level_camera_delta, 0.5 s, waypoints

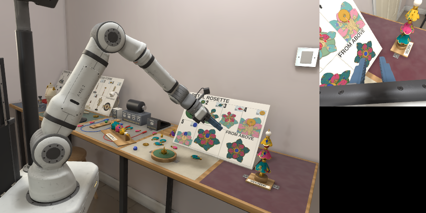R 269 300 940, 81 59 -5, -6 1 -100, 27. Base. Camera 475, 1 23 97, 100 -5 0

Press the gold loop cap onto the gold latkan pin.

R369557650500463508500 B500500500
